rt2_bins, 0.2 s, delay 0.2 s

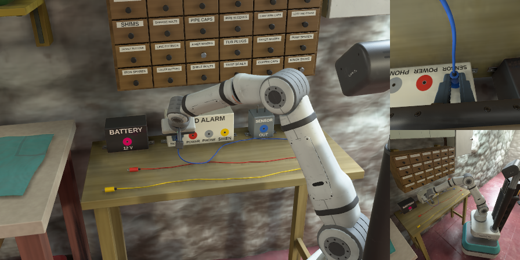R 719 18 49, 55 -35 -76, 54 84 0, 13. Base. Camera -293 785 694, 69 -58 -44, -66 -75 -3

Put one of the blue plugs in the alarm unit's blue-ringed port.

0 128 128 128 128 128 128 159 128 128 128
